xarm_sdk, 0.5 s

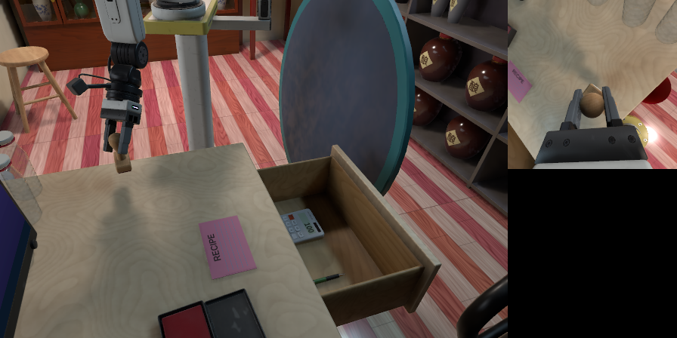R 493 -74 281, 62 -12 -77, -39 -91 -16, 29. Camera 1060 209 683, -78 -1 -62, -2 100 1
arm.set_servo_cartesian([492.6, -73.9, 281.1, -168.0, -37.6, -30.5])
arm.set_gripper_position(366)

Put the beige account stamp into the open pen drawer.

arm.set_servo_cartesian([501.1, 9.6, 281.0, -168.1, -37.7, -22.0])
arm.set_gripper_position(0)
